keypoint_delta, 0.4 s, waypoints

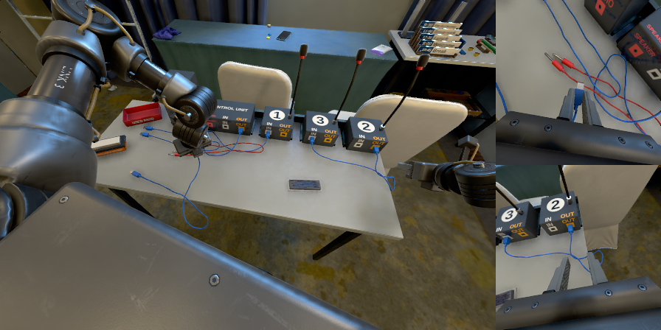R 495 477 335, 11 71 70, 99 0 -15, 33. L -200 541 455, -23 88 41, 87 0 49, 15. Base. Head 24 54. Camera 607, 0 81 58, 100 0 0

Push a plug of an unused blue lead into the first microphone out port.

R505467401495494505496494508 L588501504508500499531500521 B500500500
